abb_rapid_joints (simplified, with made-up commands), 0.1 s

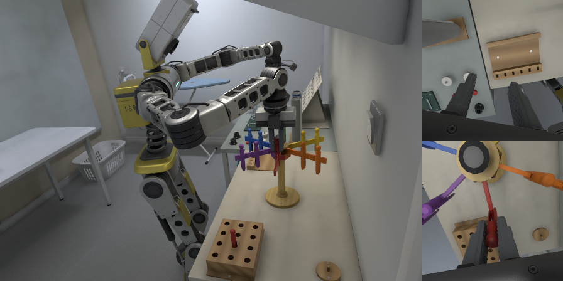R joints 82 64 -72 101 -92 101 -36, 438 -328 253, 1 0 -100, 95 -30 1, 14. L joints 97 22 -87 76 95 -96 -168, 516 98 283, 1 0 -100, -66 -75 0, 45. Torso joints 466. Base. Camera 301 -1077 628, -7 91 -40, 99 2 -13
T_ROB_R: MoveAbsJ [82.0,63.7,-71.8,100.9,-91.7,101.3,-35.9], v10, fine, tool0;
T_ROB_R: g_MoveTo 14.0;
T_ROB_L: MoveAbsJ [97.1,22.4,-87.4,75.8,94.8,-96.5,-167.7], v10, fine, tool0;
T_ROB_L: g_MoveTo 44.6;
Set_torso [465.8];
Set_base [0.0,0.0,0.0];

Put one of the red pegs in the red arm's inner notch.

T_ROB_R: MoveAbsJ [79.4,64.0,-72.9,101.2,-93.2,98.3,-36.1], v150, fine, tool0;
T_ROB_R: g_MoveTo 0.0;
T_ROB_L: MoveAbsJ [97.1,22.2,-87.4,75.6,94.8,-96.5,-167.8], v10, fine, tool0;
